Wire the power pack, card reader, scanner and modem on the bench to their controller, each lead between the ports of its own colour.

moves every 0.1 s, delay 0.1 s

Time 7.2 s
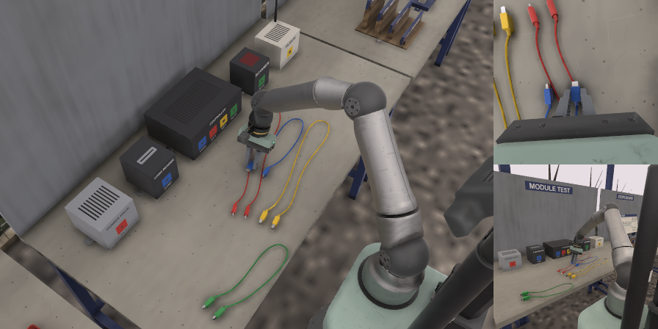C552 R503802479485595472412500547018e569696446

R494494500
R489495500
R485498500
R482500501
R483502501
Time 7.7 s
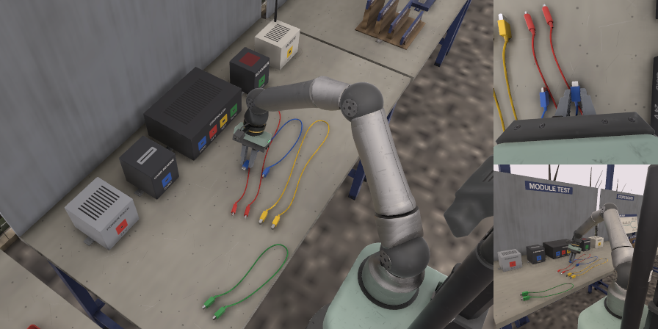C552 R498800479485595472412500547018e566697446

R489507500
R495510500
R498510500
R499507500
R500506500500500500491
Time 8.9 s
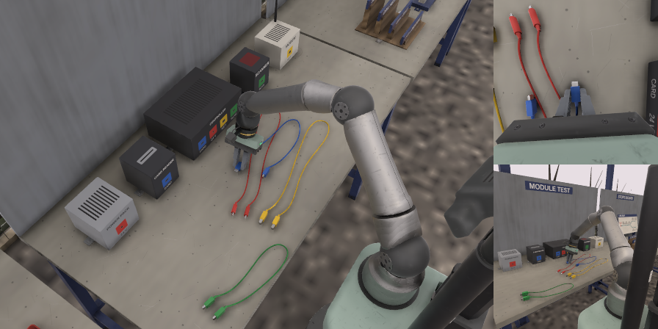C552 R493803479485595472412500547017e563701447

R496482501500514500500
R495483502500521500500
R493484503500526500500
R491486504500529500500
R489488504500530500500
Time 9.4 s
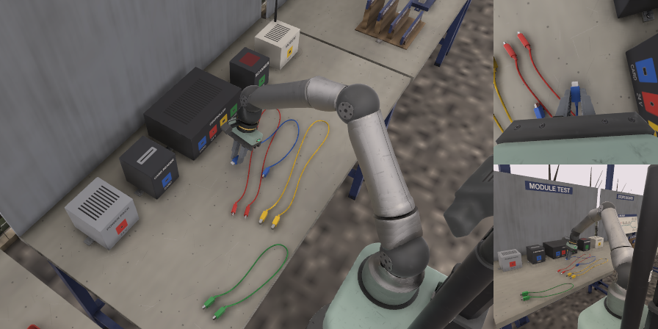C552 R491795480477595478430500572017e564694442

R488490505500530500500
R487492506500530500500
R485495507500530501500
R484497507500530501500
R484499507500530500500
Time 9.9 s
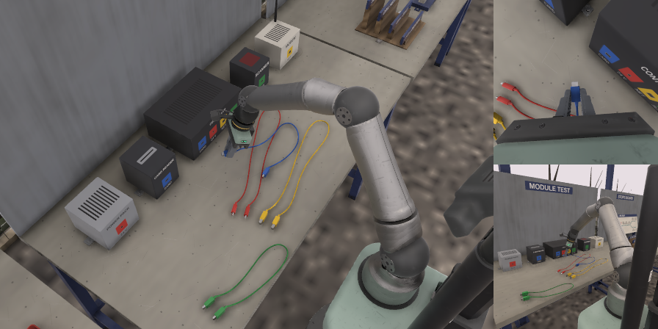C552 R484790483469595494481500598017e560689434

R484501508500530500500
R485503508500529500500
R487505507501528500500
R488506507501525500500
R490506506500520500500
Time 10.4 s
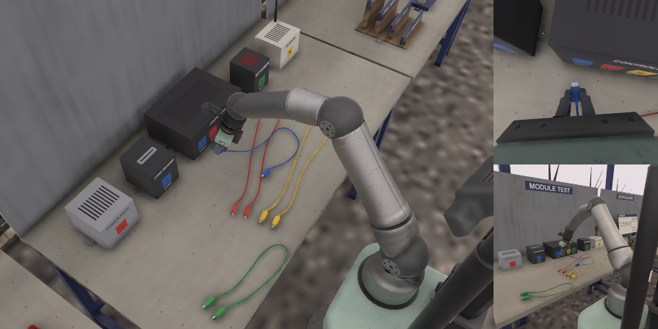C552 R475791487470595512536500593017e550690426

R492506505500513500500
R494505504500506500500
R496503502500502500500
R499501501500501500500
hold
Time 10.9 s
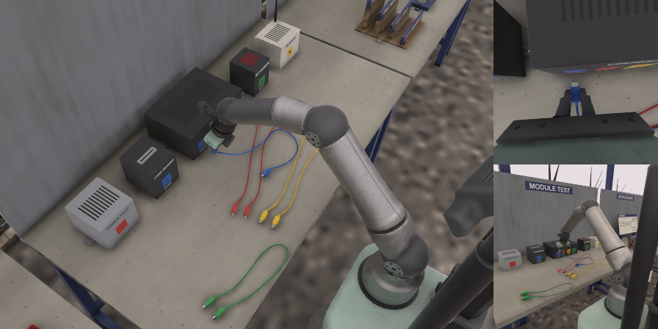C552 R471794489473595518555500583017e543693424

hold
R497500504
R494499507500501500500
R493500507
R494500505
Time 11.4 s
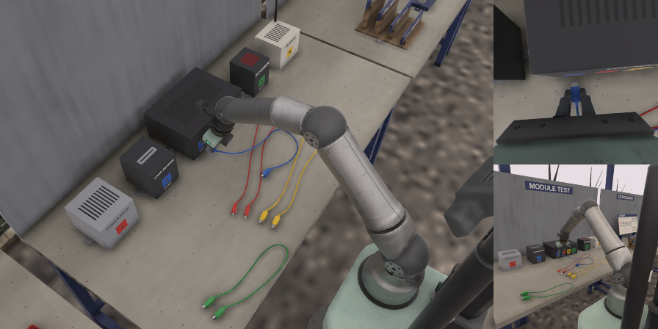C552 R470794491473595518556500583017e542694424

R495500504
R496500503
R496500502
R495500503
R494500504501500501500
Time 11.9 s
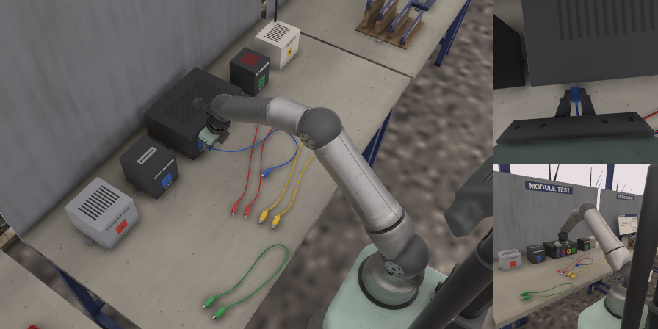C552 R468794493473595518556500583017e540697425

R492500505
R490500506501500502500
R489500507
hold
hold
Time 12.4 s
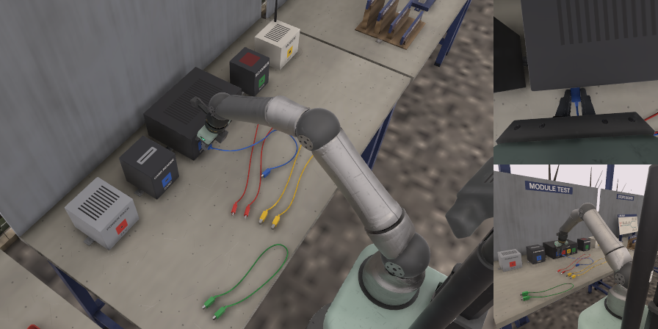C552 R466793494474595517556500583017e539699426

hold
R495500503
R498500501
R500500500501500501500
R501500499
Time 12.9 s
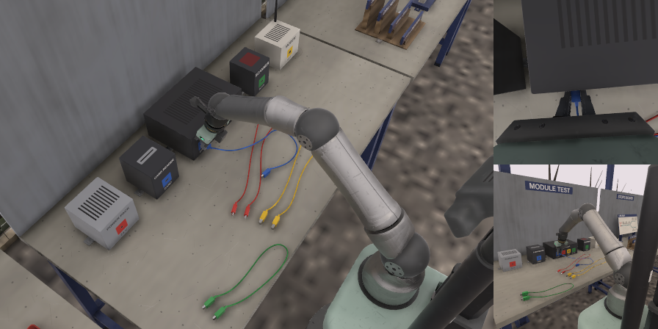C552 R466794494474595518556500583017e539698426

hold
hold
R501500499500500500512
R500500500
hold
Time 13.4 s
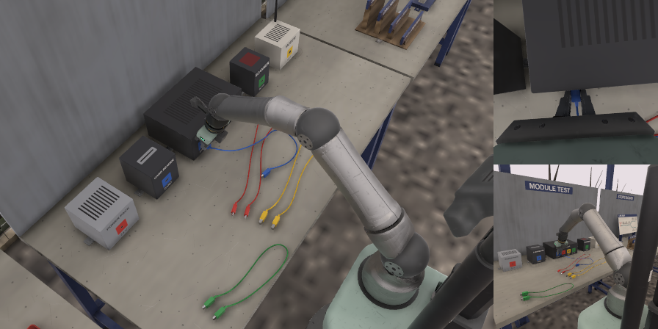C552 R466794494473594518556500583021e539698426

R500500500
hold
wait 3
R502494499
R505488497500499500500
R513481493501496499500
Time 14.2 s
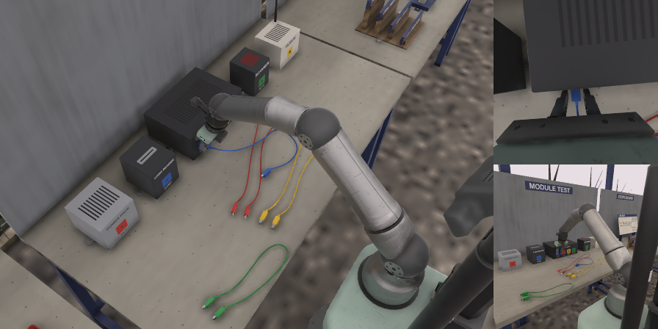C552 R466793494473594518556500583029e540697426

R522477489501491499500
R529479486503481498500
R532486484505473497495
R533492483506470497500
R535495483506469498492
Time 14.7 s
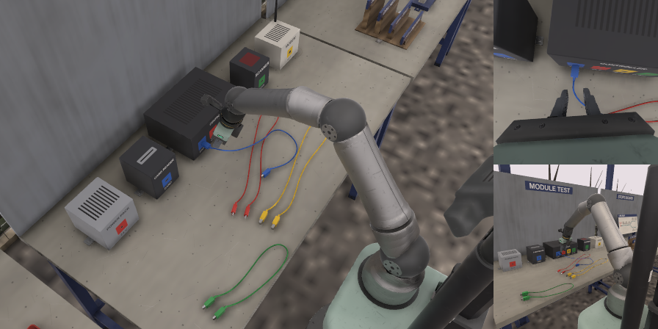C552 R479783488471594516532494595027e553685422

R536499483506469499500
R535502484506469500500
R535505484506469500500
R535507484506469501500
R534509484506469502500
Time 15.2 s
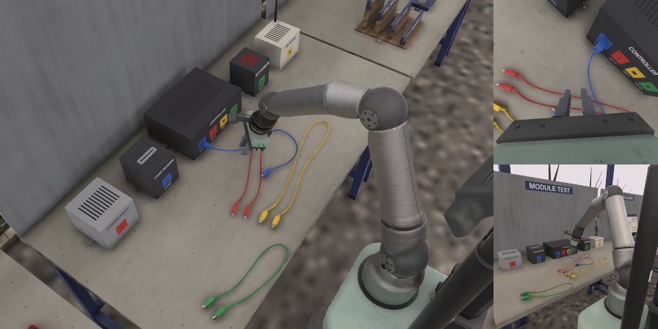C552 R498783479465593508474482595019e572677422

R533512485505470502500
R528514487504474502500
R523516489503479502500e517502508
R515515493502487502500
R507512496501494501500
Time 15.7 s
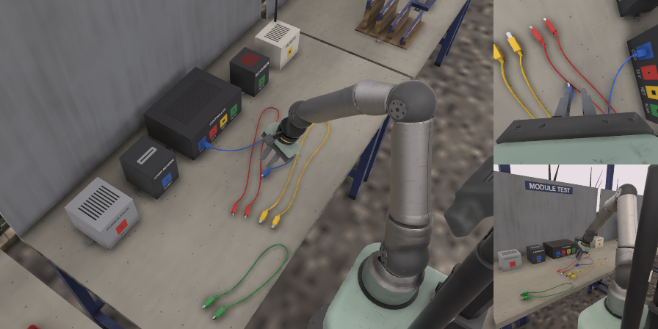C552 R515789472459591497433472568019e586676425

R503507498
hold
hold
hold
R500506501502500502500
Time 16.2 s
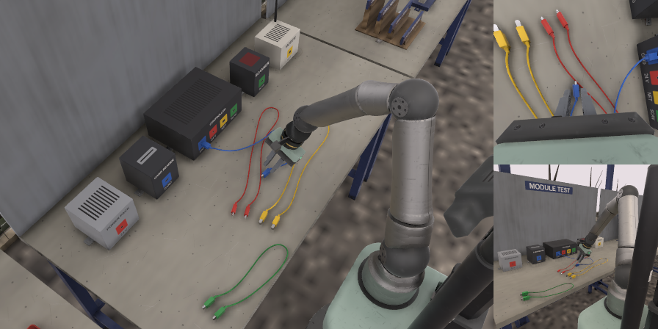C552 R517793470459591496429471564019e588677427

R500512501503499503500
R500513501503499504500
R500512500503499504500
R501510500
R500509500
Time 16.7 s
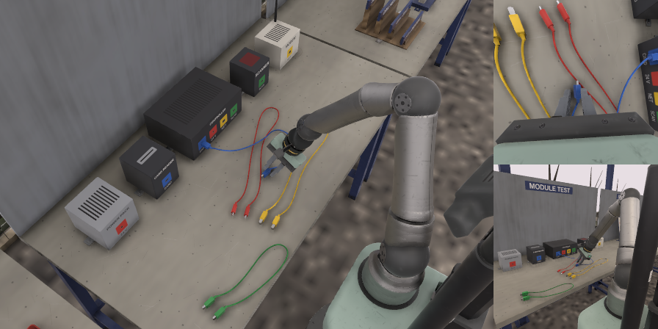C552 R517798471453589499430464562019e591679432

R499506500
R500503500501500500500
R498502502502500501500
R495502504
R494503505497500498500
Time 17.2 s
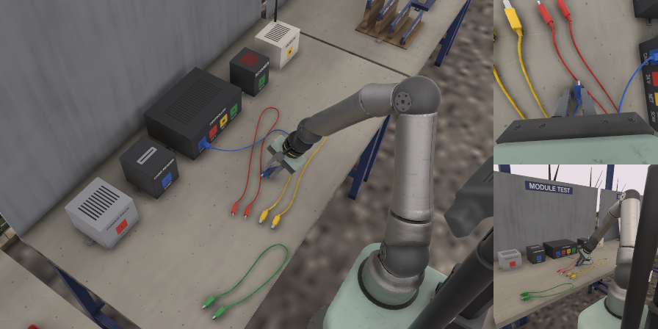C552 R516800471452588501431462561020e592681434

R494503505493500493500
R495504504489500489500
R496504504487500486500
R496504504487501485500
R496506504488501486500
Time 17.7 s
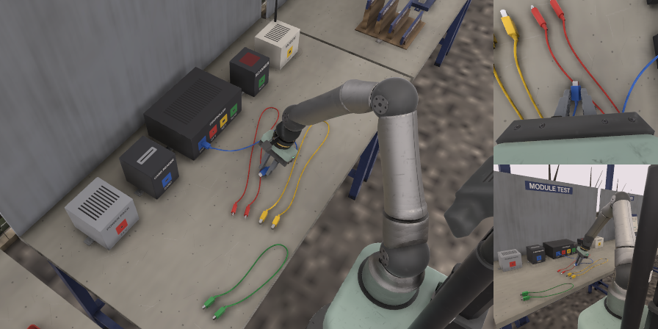C552 R514801473465593488426481565020e581683435

R496505503492500491500
R496504503497500496494
hold
R498504501500500500500
hold
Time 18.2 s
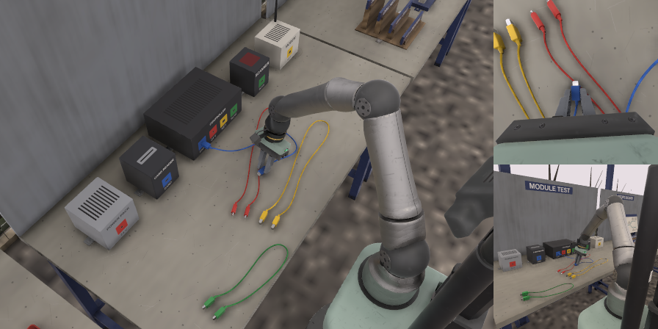C552 R513801475480595477425500567017e572687438

hold
R500501500
R503499498501500501507
R508499495
R513500492500500500510
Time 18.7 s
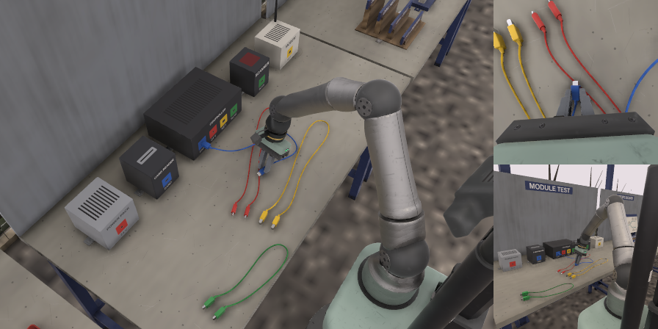C552 R513800474479595477425500566015e573687437

R514501491
R512501491500500500490
R509505494
R504510498
R501510500
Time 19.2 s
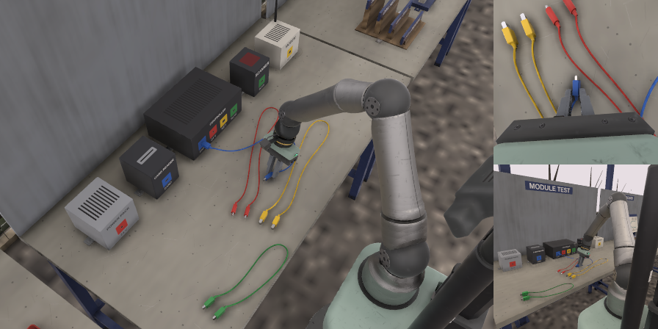C552 R519801470479595477425499567015e577684435

R500507500
hold
R500504500499500499485
hold
R500504500500500500500
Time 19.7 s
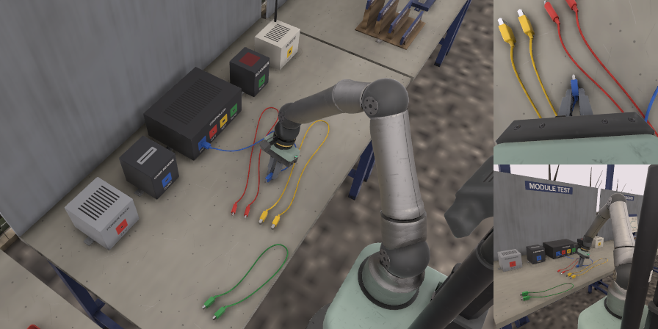C552 R520803470480595477425500567011e576685436

hold
hold
hold
R500502501500500500512
R500501501
R499500502
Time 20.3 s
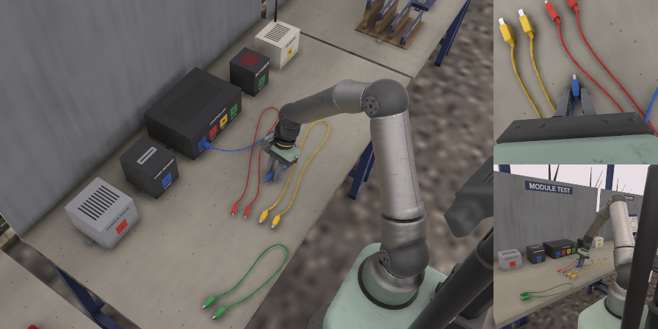C552 R520803470479595477425500567023e576685436

hold
hold
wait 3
R500495500500500500497
R500489501499500499500
R499484502496500495500
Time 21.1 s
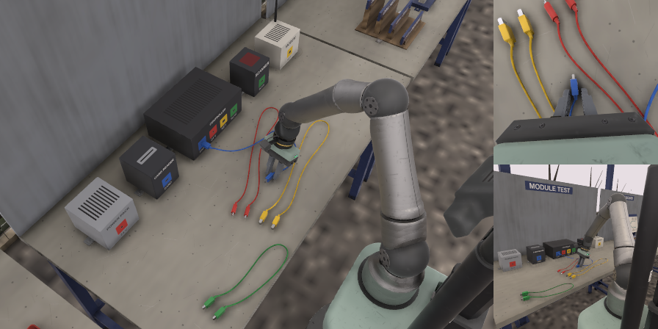C552 R520803471479595477425500567020e576685436

R498482503492500491500
R497483502489500488500
R497485502488500488500
R497491501491500491500
R498497501495500494500
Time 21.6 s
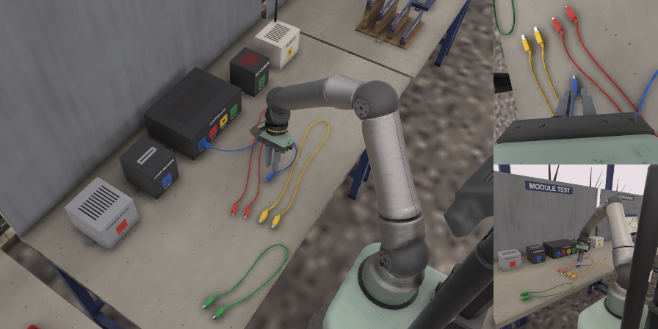C552 R518794472495593463427522565020e571688438

hold
R499500500499500499500
hold
hold
R500501500
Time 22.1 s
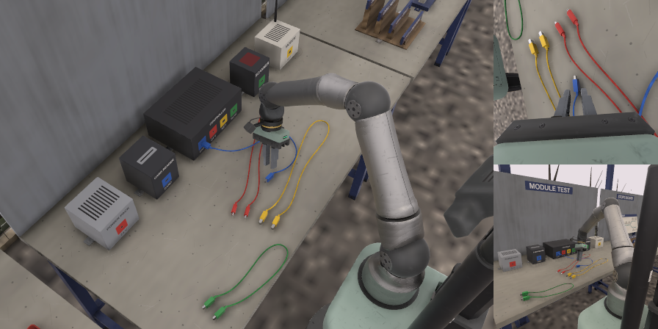C552 R518793472501591458429530564020e568690440

R499503499499500499500
R499504498497499498500
R499505498497499497500
R498505498497500496500
R497504498497500497500
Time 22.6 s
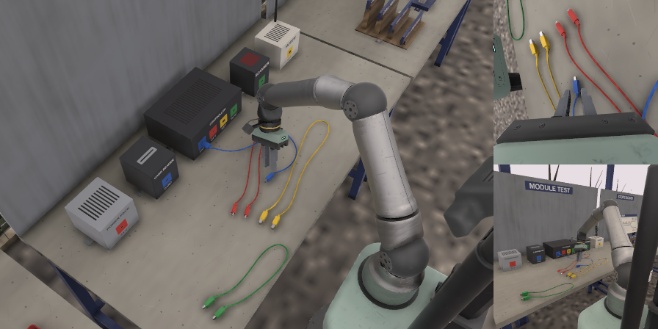C552 R518794471504590456429534562020e566692441

R498505498497500497500
R499505499497500497500
R498504498497499497500
R498504498497499497500
R498504498497500497500
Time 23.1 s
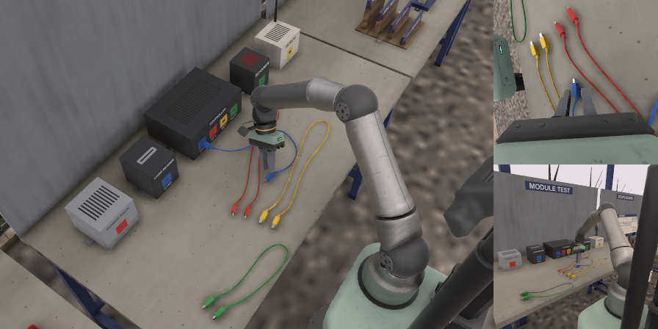C552 R517796471509587451431541560020e563697444

R499505498497500497500
R499505498497500497500
R498504499498500498500
R499504500
R500504500
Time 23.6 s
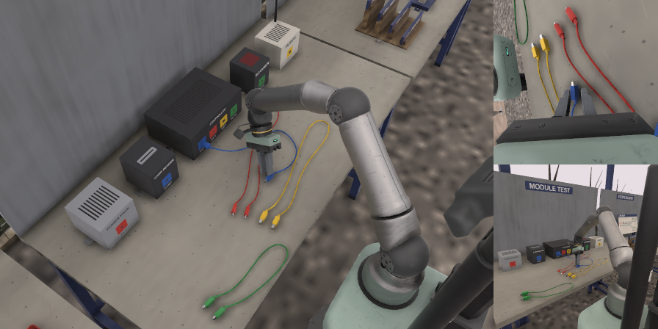C552 R516799469514584447433548557020e560701446

R500504500
R500504500
R500505500
R500500500
hold
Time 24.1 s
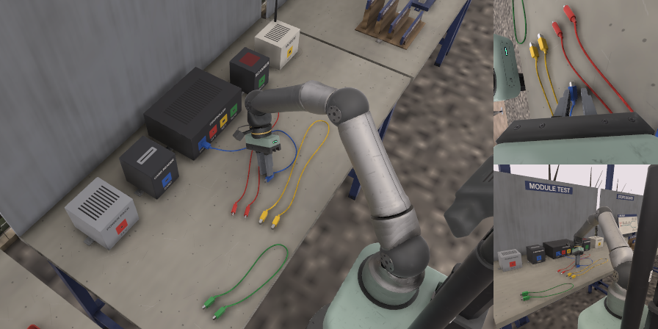C552 R515800469514583446434548557021e559702447

hold
hold
hold
hold
R501501500
R501502499
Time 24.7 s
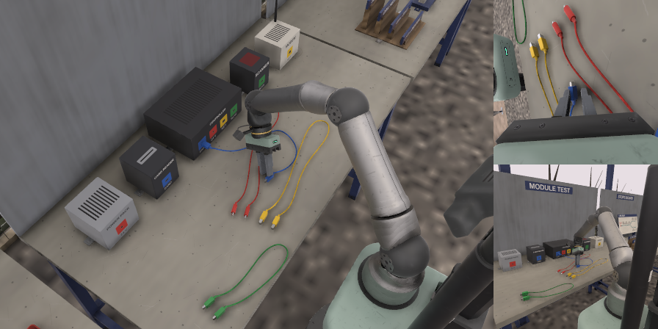C552 R515800469514583446434548557020e560701447

R503502497500500499500
R505502495
R506502495503499503500
R506503495507500507500
R506504495510500511500
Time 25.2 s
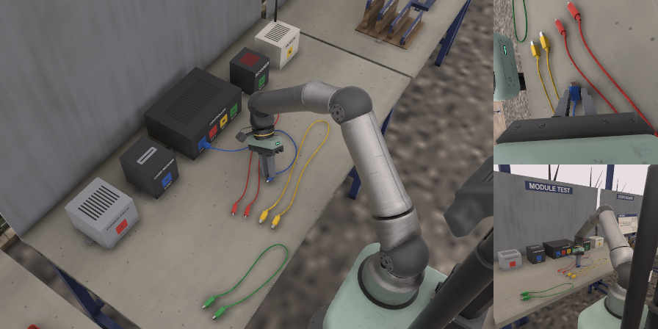C552 R518800468512585449432545558021e561699445

R505504496512500514500
R504504496513500515500
R504503497513500514500
R502501498512500513500
R502499498511500512500
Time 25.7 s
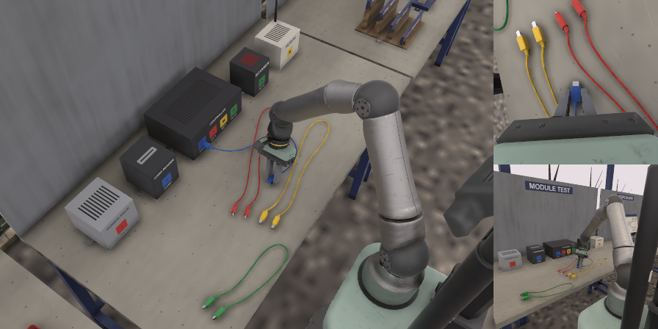C552 R520802466489594469425513565020e572687437

R501499499507500508500
hold
hold
R500500500500500500495
hold
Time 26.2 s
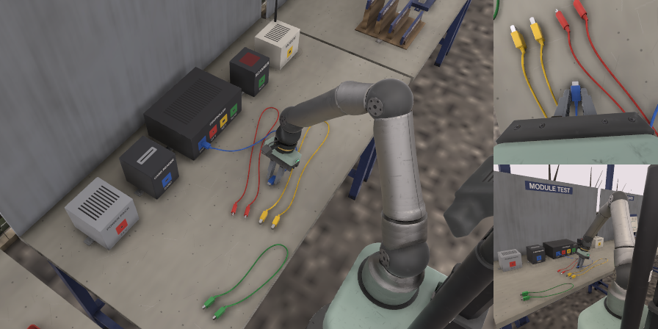C552 R520802465480595477424500565019e578682433

hold
R500502500
R500504500
R500506500
R500507500
R500507500500500500490
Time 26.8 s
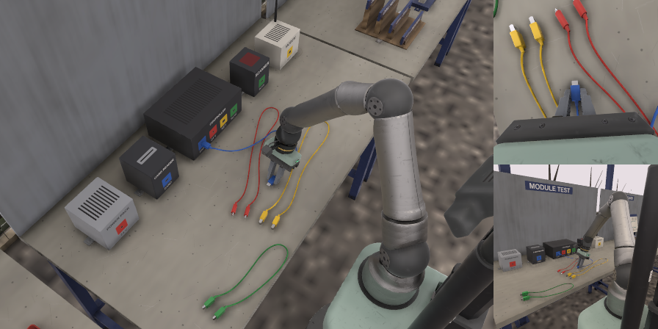C552 R520803465479595477424500565018e577683434

hold
R500505499
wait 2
R499499499
R498492498
R491480497500504499500
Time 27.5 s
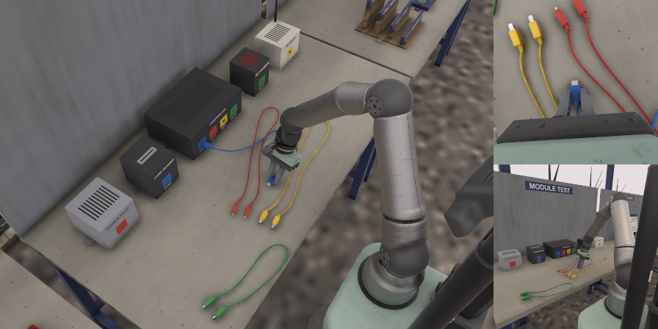C552 R520803466479595476424499565017e578683434

R483472495500509500500
R472472492500516500500
R464476489500523500500
R458481488500527500500
R455486488500528501500
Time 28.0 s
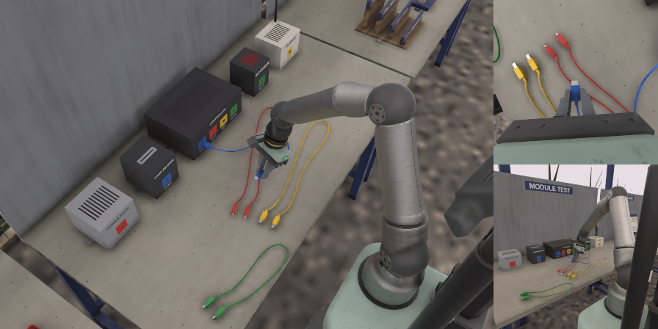C552 R509790462475595482442500581017e575677424

R453491488499528501500
R453495488500528501500
R453498489500528500500
R452500490500528500500
R452503491500528501500
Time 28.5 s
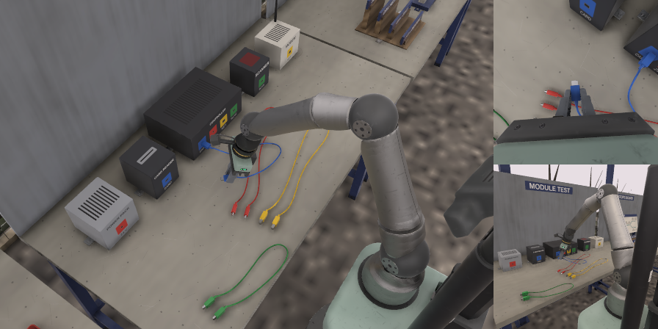C552 R483786455469595497491500600017e563677415

R452504492500528501500
R453507495500528501500
R454510497501527500500
R460512500501522500500
R467513502500515501500
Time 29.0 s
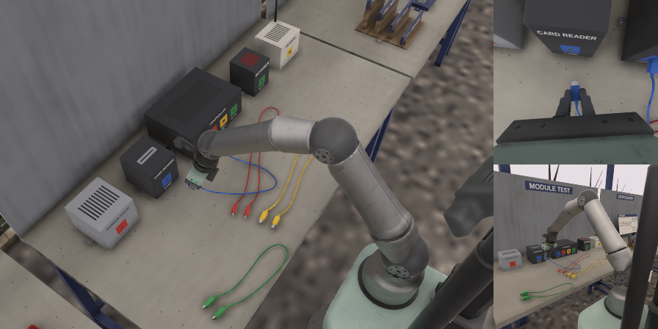C552 R457789450471595514542500591017e541685405

R478511505500509501500
R487508505
R495504503
R499501501
hold
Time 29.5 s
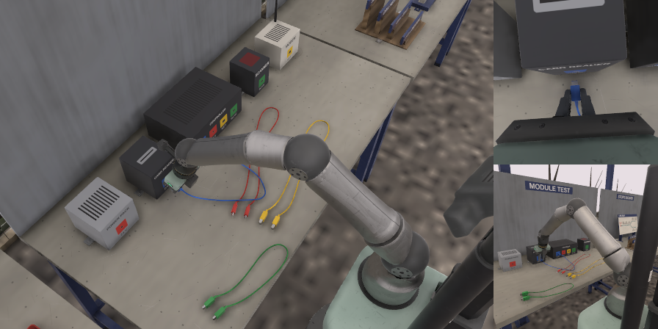C552 R446794452473595518556500583017e531694403

hold
R497500503
R495500507
R494501507500501500500
R494500505
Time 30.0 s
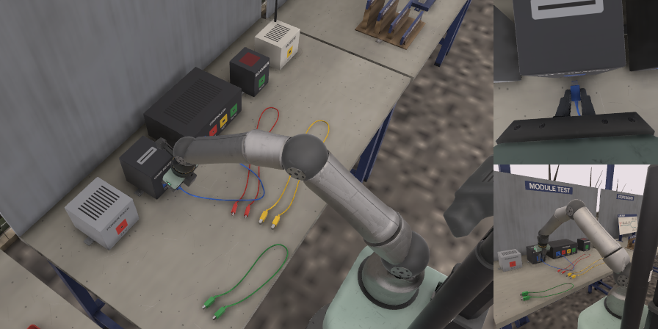C552 R444794454473595518556500583017e530695404

R495500503
R496500503
R497500503
R495500504
R493500506
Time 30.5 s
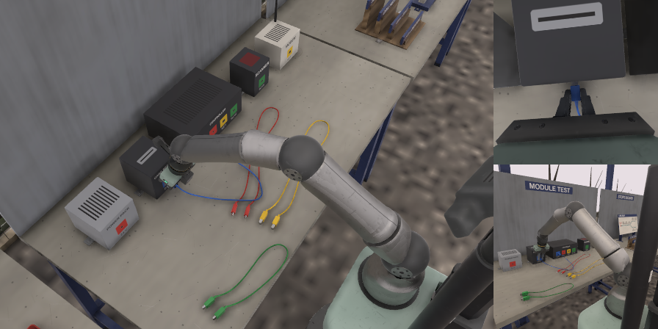C552 R443794455474595518556500583017e528697405

R492502506501499502500
R491502507
R489502508
R491502507
hold
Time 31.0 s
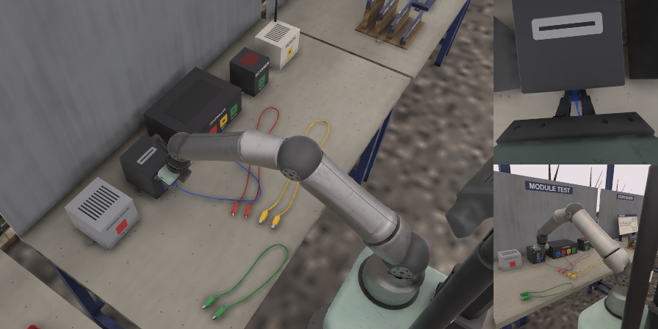C552 R441793456474595518556500583017e527699406

hold
R495502504
R498501501501500501500
R500501500
R501501499
R501501498
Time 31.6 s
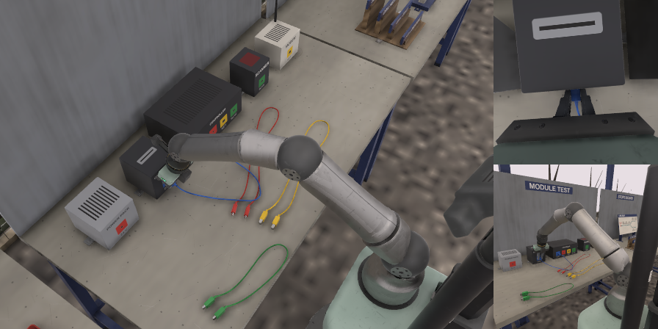C552 R441794456473594519556500583017e528698406

hold
R502501498499500499500
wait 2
R501501499500500500512
R500500499
hold
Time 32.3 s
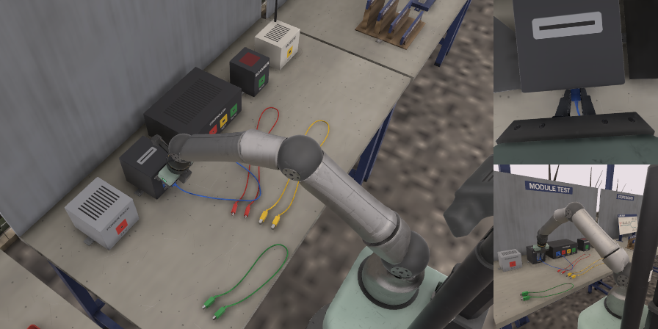C552 R441794456472594519556500583029e528698405

hold
hold
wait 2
R502495499
R505489498
R513481494500496500500
